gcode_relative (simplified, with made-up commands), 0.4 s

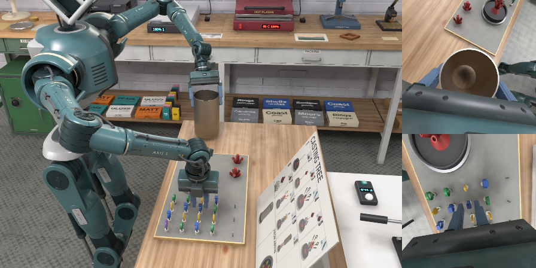R 490 -331 59, 0 18 -98, 100 0 0, 24. L 455 147 147, 14 -54 -83, -96 -26 1, 99. Base. Camera 631 -1253 866, -12 85 -52, 99 13 -2

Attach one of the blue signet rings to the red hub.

T1 G91 G1 X-0.3 Y-0.2 Z-8.2
T2 G91 G1 X0.0 Y0.0 Z0.0 A0.0 B0.0 C0.0 S86.0
